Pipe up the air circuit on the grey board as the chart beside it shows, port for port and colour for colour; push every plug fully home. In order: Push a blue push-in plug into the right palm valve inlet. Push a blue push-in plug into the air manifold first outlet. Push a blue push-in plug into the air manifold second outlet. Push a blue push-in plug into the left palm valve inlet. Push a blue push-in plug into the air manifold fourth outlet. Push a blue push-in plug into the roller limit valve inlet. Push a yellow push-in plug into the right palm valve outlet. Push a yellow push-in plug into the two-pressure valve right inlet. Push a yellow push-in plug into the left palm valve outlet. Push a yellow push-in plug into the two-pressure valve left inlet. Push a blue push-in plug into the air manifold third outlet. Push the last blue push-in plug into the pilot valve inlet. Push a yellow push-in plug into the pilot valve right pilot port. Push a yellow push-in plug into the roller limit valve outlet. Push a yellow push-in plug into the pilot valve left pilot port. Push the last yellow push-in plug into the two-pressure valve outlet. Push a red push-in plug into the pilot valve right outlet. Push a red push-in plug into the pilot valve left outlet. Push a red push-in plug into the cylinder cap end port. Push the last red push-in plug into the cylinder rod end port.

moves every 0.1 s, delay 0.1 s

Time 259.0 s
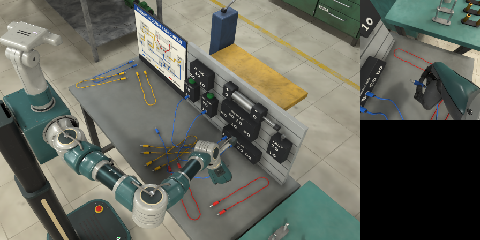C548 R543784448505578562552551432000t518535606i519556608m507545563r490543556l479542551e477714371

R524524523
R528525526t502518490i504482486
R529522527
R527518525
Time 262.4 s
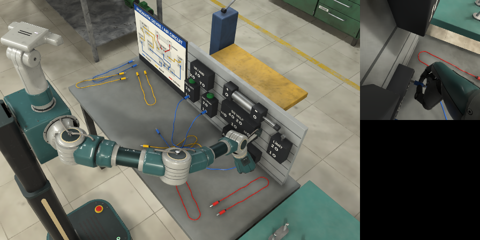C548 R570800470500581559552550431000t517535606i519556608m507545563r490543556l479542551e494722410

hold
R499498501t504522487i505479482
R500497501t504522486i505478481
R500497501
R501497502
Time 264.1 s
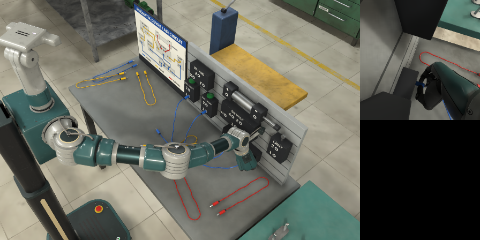C548 R573800472504581558547550427000t515536606i519556608m507545563r490543556l479542551e494723417

hold
hold
R501499503500500500500t504512494i503487493
R498499500t501500500i500499500
R497499500t500499500i500501500
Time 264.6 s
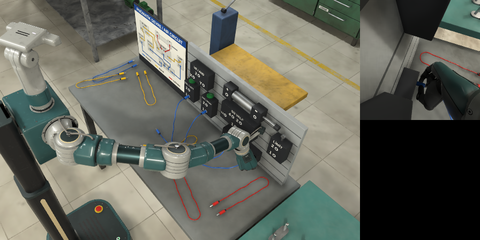C548 R573800472505581558546550427000t513536605i519556608m507545563r490543556l479542551e494723417

Rt500498500i500502500
R497499500t500497500i500502499
R496497497t500497500i500502500
R494494493t501493501i499507500m500499504r500500503l500498502
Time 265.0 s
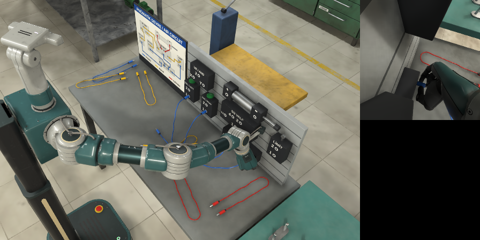C548 R573800473504581558547550427003t513534605i518559608m507545563r490543556l479542551e495723416

R492491490t503496501i499507500m500499506r500499504l501497503
R489488484i499504500m500500506r500498507l500499504
R485485480t503500500m499500506l500499503
R478484477499503500500m499500506r500501503
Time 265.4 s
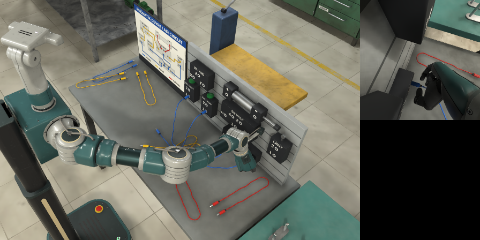C548 R570797468504581558547550427011t515529606i517566608m507544568r490541560l479539554e494720409

R471486477499508500500r500500502l500500502
R464488481499515499500m500500502r500500502l501500502
R459491487498522499500
R454496494497528499500r500499501l500500502e496493488
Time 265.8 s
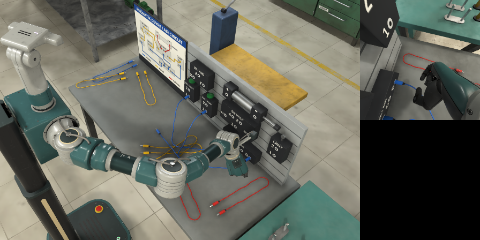C548 R560791459512582556538549421011t517529606i517566608m506543574r490541564l478539557e490715394

R452499499497533499500r500499501l500500502e500495499
R451500501496536499500e504498507
R450500502496536500500e506501513
R451500502496536501500e507501517
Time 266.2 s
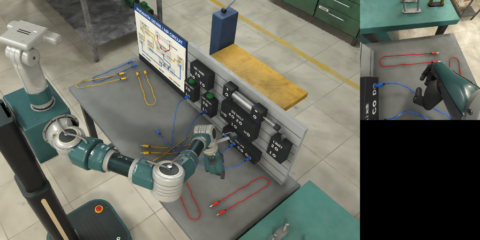C548 R542790456537583542501544410011t517529606i517565608m506543574r490540566l478539559e489713391

R451500502496537502500e508502519
R453501503496537502500e508503520
R454500504496537502500
R458500507496537503500
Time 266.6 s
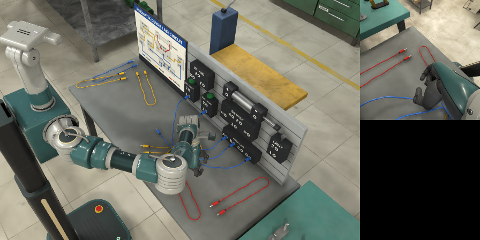C548 R523790456551585514455540420011t517529606i517565608m506543574r490540566l479539559e491714398

R462500510496537503500
R468500513497537504500
R472500516497537504500
R475500518498536504500e503505517
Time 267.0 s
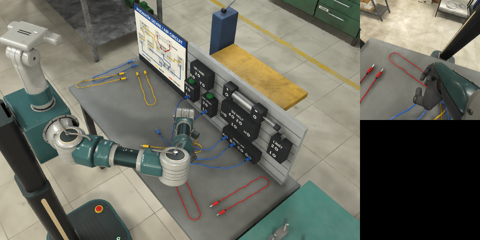C548 R506790459545587480416533458011t517529606i517565608m506543574r490540566l479539559e494717408

R478500517499534504500e502505513
R487499511500522502500e501504507
R494500504500508501500e500502501
R498500500
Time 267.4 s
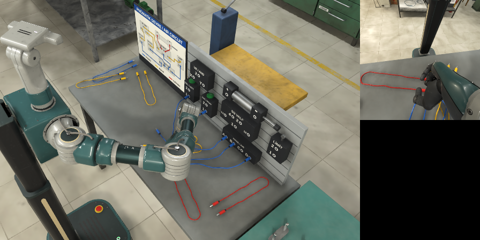C548 R498790464530588463405529492011t517529606i517565608m506543574r490540566l479539559e494718412

hold
hold
hold
R491500507500515501500
R483500515500530503500
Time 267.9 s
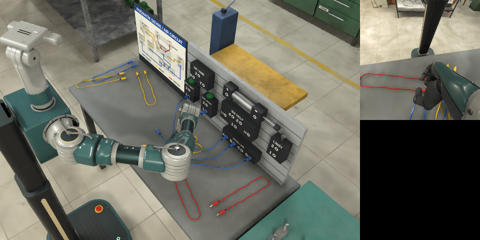C548 R498790463530588463405529492011t517529606i517565608m506543574r490540566l479539559e494718412

R479500518500536505500
R480499517500537506500
R480499515501538508500
R480499514503538510500
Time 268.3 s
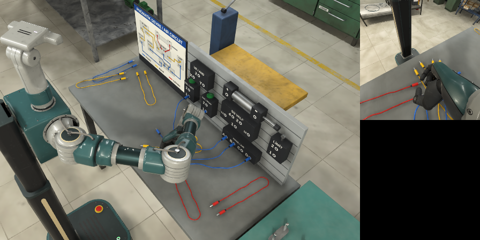C548 R490790470504589455410523537011t517529606i517565608m506543574r490540566l479539559e494721410

R479500513505538511500
R480500514507538512500e491505468
R483500515509538512500
R486501517511538511500
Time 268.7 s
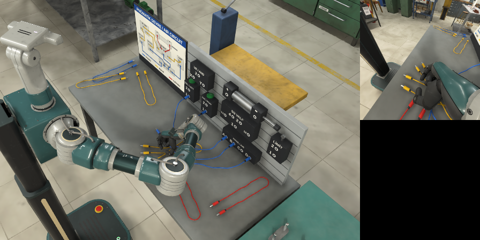C548 R480791476468589468440508580011t517529606i517565608m506543574r490540566l479539559e491724400

R489502520512538509500
R492502523513537507500
R494503526513537505500
R496503527512536503500
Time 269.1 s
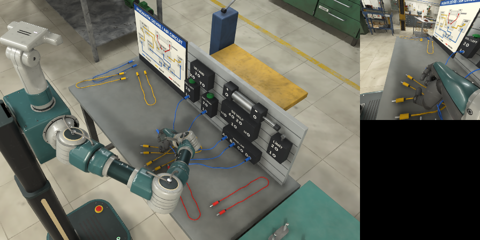C548 R475791486448585505490488599011t517529606i517565608m506543574r490540566l479539559e486726386

R497502522508529501500
R497501516505521499500
R497500514504516498500
R495500515504515499500
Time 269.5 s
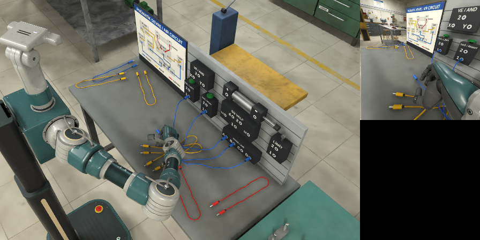C548 R475792496454581536532477592011t517529606i517565608m506543574r490540566l479539559e484727383

R494499516503516500500e517469528
R496499517502519499500e518469536
R498501517499521498500e515481537
R497503519498522499500e512495536
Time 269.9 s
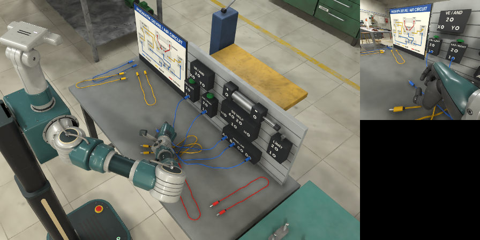C548 R474792504465579550553472580011t517529606i517565608m506543574r490540566l479539559e490716394

R496506522495525501500e511506540
R496510525492526502500e509516545
R496517522488522504500e505523541
R496523517488515506500e502523531
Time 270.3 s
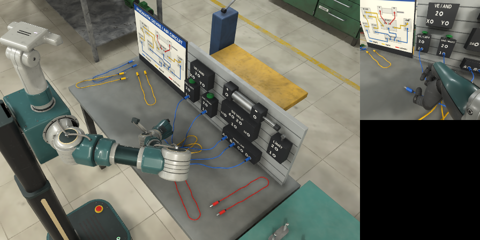C548 R474795514484583553580480557011t517529606i517565608m506543574r490540566l479539559e495719415

R497526510489508507500e500519520
R499525506490503507500e499514513
R499519503492500505500
R499512502495499503500
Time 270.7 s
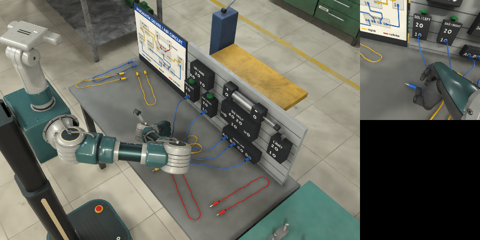C548 R474805517481589542587495550011t517529606i517565608m506543574r490540566l479539559e495725421

hold
hold
hold
hold
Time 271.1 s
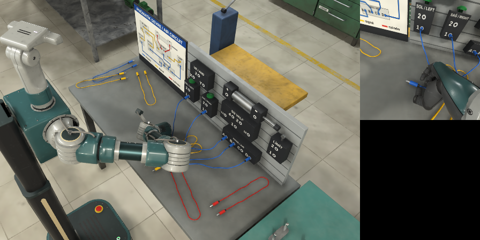C548 R474808518478590538586500550011t517529606i517565608m506543574r490540566l479539559e495725423

R499500500
R499501501
R498501502
R497501504
R497502505500501500500
R498503505
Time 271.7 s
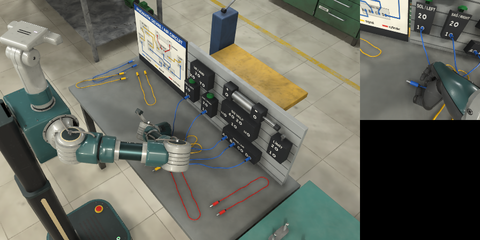C548 R473809518478590538586500551011t517529606i517565608m506543574r490540566l479539559e494726424

R498503505
R497502504
R497502504
R498503503500501500500
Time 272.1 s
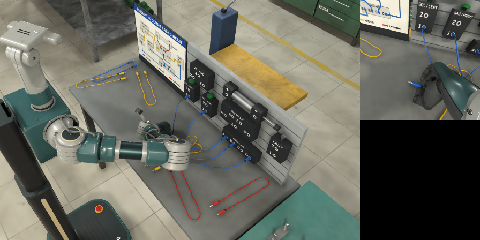C548 R473810520478590538587500550011t517529606i517565608m506543574r490540566l479539559e494727426

R499504502
R499505501
R498505500
R498505500
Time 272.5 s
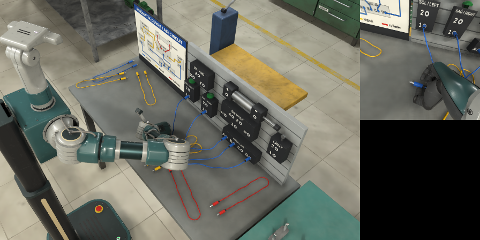C548 R473812521478590538587500549011t517529606i517565608m506543574r490540566l479539559e494729427

R499505500
R499506500
R499506500
R499500500
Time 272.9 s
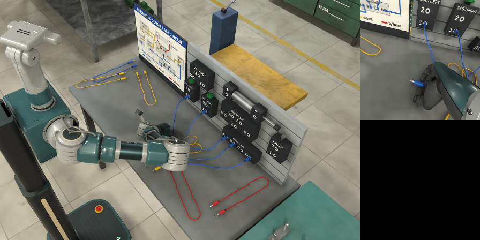C548 R473814521479590539587500549011t517529606i517565608m506543574r490540566l479539559e494730427

Rt500500501
hold
R498500500
hold
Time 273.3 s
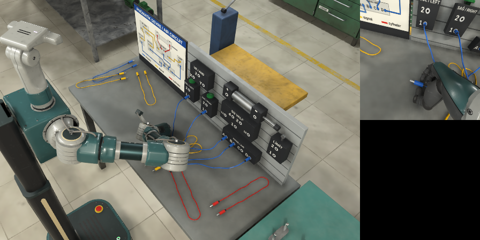C548 R473814521479590538587500549010t517529606i517565608m506543574r490540566l479539559e494730427

hold
Ri500500499
hold
Rt500504500i501496500
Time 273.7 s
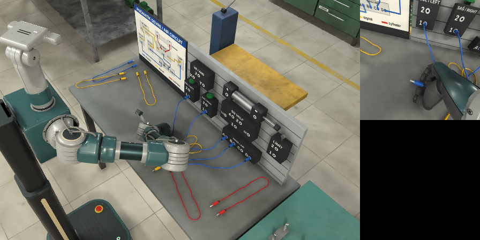C548 R473814521479590538587500549010t518529606i517565608m506543574r490540566l479539559e494731427

R499502500t500505500
R499502500i501495500
R499503500499500500500i500495500
R499504500i500495500
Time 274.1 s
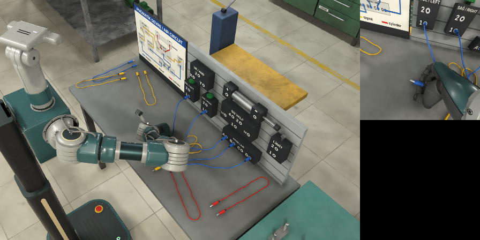C548 R472814521478590538587500549004t518533606i518561608m506543574r490540566l479539559e494731427

R499505500t499501501i500496501
R499506500t499498500i500499500
R498507499t500503499i501497499m500500499r500500499l500500499
Rt500506497i501494497m500500497r500500497l501500497
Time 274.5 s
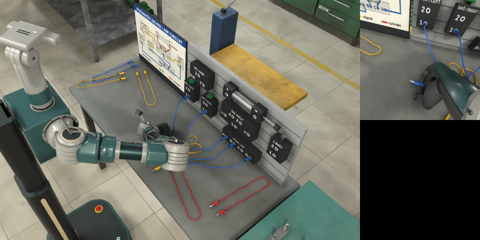C548 R473814522479590538587500549002t518533606i519557607m506543574r490540566l479539559e494731427

Rt500508498i501493498
Rm500500497r500500497l501501497
R498506499m500500497r500500497l501500498
Ri501494498m500500497l500500498
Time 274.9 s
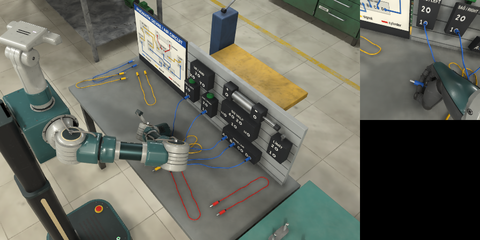C548 R473814522479590538587500549000t519535605i519556606m506544571r490540563l479539556e494731427

Rt500510496i501491496m500500497r500500497l500500498
R498504499t501516492i503486492m500500497l500501498
R498501499t501518490i503484490m500500497r500501497l500501498
R498494499i504483490m500500497l500501498
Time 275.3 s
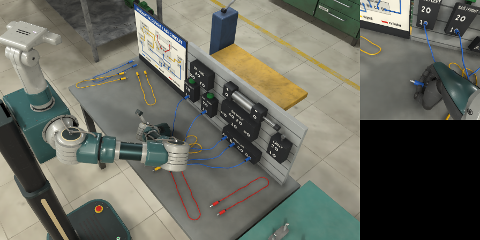C548 R473814522479590538587500549000t519535605i519556606m506544567r490540559l479540554e494731427

R498484499t502518489m500501498
R500471500t501516491i503485491m500501498r500501498l500501499e503481495
R502465498500501500500t501512494i503489493m500501498l500501499e504474493
R507464494500503500500t501508496i502492496m500501498l500501499e503474488
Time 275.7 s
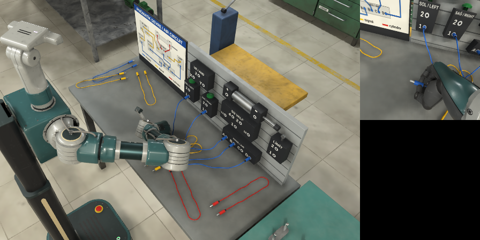C548 R472808521478590538587500549000t518535606i519556607m506544563r490541557l478541552e494727426

R513467488500506500500t501508496r499501499e502477480
R522471480500510500500r499502499e500480473
R529478473499512501500i501492495m500500501e498483468
R535483468499515501500e496488464
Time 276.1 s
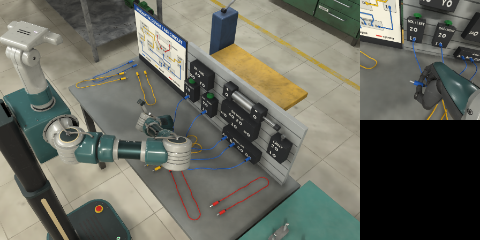C548 R478794516482590540591500541001t518535606i520556608m506545562r490542556l478542551e495717418

R538487466499516501500e494492463
R539487465499517501500
R540488464499517500500
R539488464499517500500
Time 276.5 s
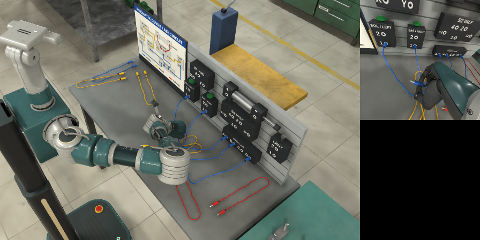C548 R495788502489590542598503520001t518535606i519556607m506545563r490543555l478542551e493713403

R539488464499517501500e489492471
R539487465500517501500e489491474
R539487465500517500500e489494476
R539487465499517501500
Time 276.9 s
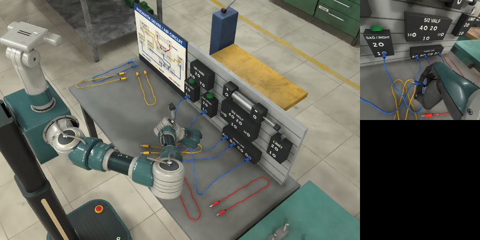C548 R512783487498590543600504495001t518535606i519556607m506545563r490543555l478542551e488710390

R539487465499517501500
R539487465499517501500
R539487465500517500500e493497488
R539487465500518500500
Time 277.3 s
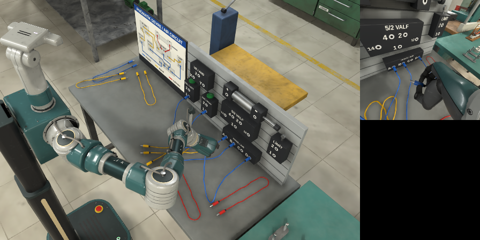C548 R530778472507590542596506471001t518535606i519556607m506545563r490543555l478542551e484710382

R539487465500518500500
R539487465500517501500
R539486465500517501500
R539487465500517501500e502496504
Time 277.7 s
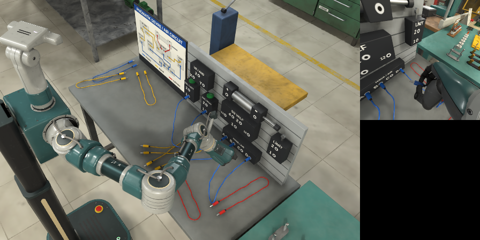C548 R547773457517590540585507448001t518535606i519556607m506545563r490543555l478542551e482709379

R538487467500517500500e504495507
R537489472500515500500e507496512
R536492479500513500500t502511494i502490494
R534496489499510500500t502513493i502488493
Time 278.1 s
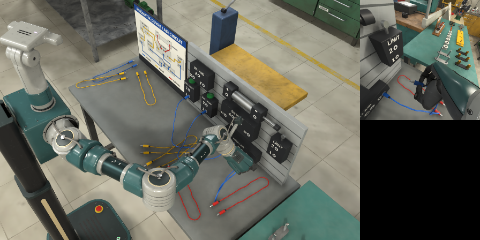C548 R565768443524590535570509429001t518535606i519556607m506545563r490543555l478542551e483707381

R529500499499507500500t502515491i502486491
R523503507500504499500t502517490i501484489
R517504510t502519489i503483488
R511503509t502518489
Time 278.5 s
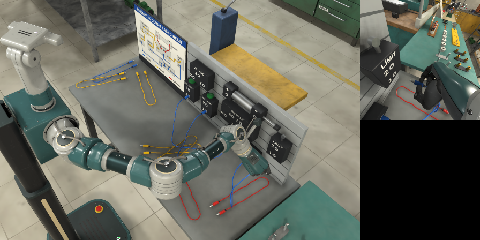C548 R579768442527591532562509422000t519536606i519556607m506545563r490543555l478542551e489707393

R506502506t501514493i503487492
R501500503t501509496i502491495m500500499r500501499l500500499
Rt501508496i502492495
R498499500
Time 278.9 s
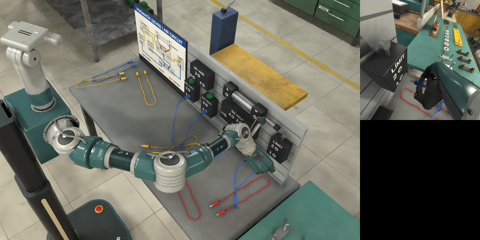C548 R582769444528590532562509422000t519536606i519556608m506545562r490543555l478542550e490707395

Rr500500501l501500501
hold
hold
hold
R502497505498501502500
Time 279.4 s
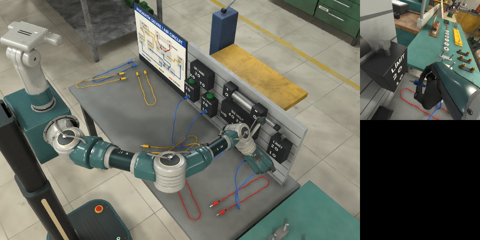C548 R582769444528590532562509422000t519535606i520556608m506545562r490544556l478542551e490707395

R506495509497502503500
R508494512497503504500
R507495510498503503500
R505496507
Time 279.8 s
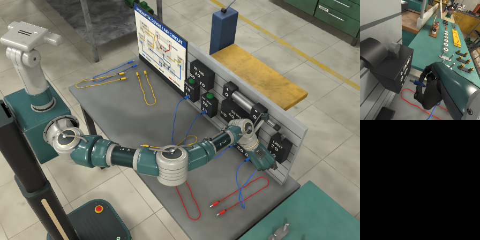C548 R584768447525592529560509420000t519535606i520556608m506545562r490544556l478542551e492707402

R503498504499500501500e503499514
hold
hold
R498499501500500499500
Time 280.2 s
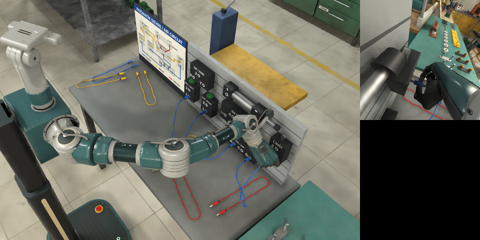C548 R587768449523593527559509419000t519535606i520556608m506545562r490544556l478542551e493706407

hold
hold
R499498501t501509495i501490494m500500501
R500498502t501510495
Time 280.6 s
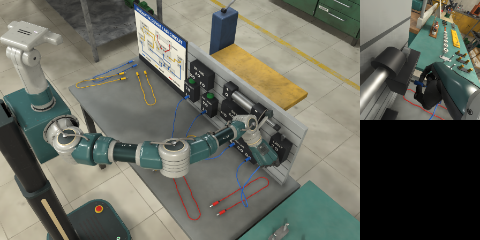C548 R587768449524593527559508419000t519535606i520556608m506545562r490544556l478542551e493706407

R500498503i501489494
Rt502513493i503487492
R500499502t502515491i503485490
R501499503500501500500t503518490i504483489
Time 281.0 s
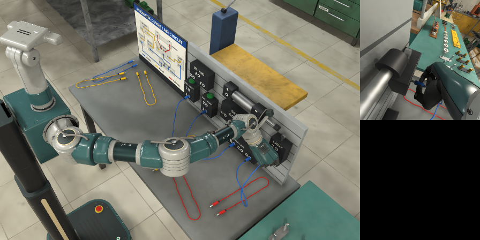C548 R587767450524593527558508419000t518536606i519556607m506545563r490544556l478542551e494706408

R502499505500503500500t503520488i504481487
R503498507500504500500t504522486i505480485
R503499507500504500500t504523485i505479484
R504498508500503499500
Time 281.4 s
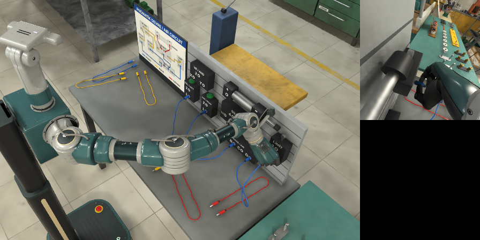C548 R588767451525593526555509417000t517536606i519556608m506545563r490544556l478542551e494707412

R506498509500502499500
R507499510
R506499510t505522485
R504498508
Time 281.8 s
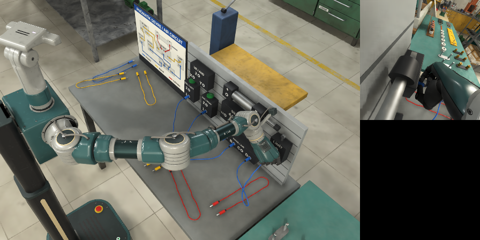C548 R589767451526593525552508415000t516536606i519556608m506545563r490544556l478542551e495708416

hold
R503498508
hold
hold
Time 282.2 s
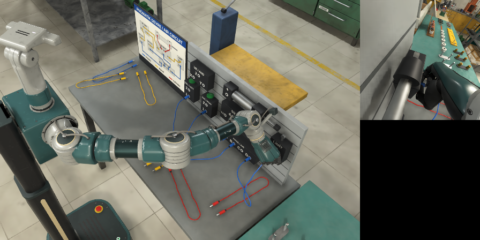C548 R590768452526593525552508415000t515537605i519557608m506545563r490544556l478542551e495708417

hold
R501498503500500500500t506520488i505480486
R499499500t503509495i502490494
R498499500t500499500i500499500
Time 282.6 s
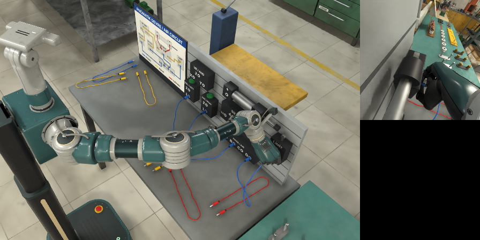C548 R590767452526593525552508415000t514537605i518557608m506545563r490544556l478542551e495708416

R498499501i500501500
R498498501t500498500i500501500
R496497500t500498500i500502499
R494494497t500496501i500503500
